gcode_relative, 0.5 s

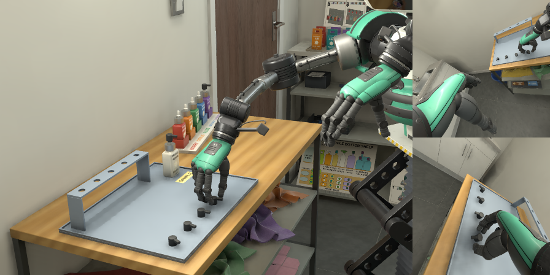R 597 67 28, 0 0 -100, 78 62 0, 30, tips 15 24 125, 24 69 125, 7 69 125, -10 40 66, -22 39 60. L 370 364 274, 0 0 -100, -100 0 0, 96, tips 15 12 123, 21 -106 124, 4 -106 125, -13 -107 122, -28 -104 102. Base. Camera 797 1288 636, -14 -93 -34, -99 16 -3

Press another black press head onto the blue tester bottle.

T1 G91 G1 X1.2 Y-0.2 Z-3.3 A0.0 B0.0 C0.0 S21.0
T1 M100 (thumb) 0.1 4.3 0.8
T1 M100 (index) 0.0 -5.0 0.0
T1 M100 (middle) 0.0 -3.9 0.0
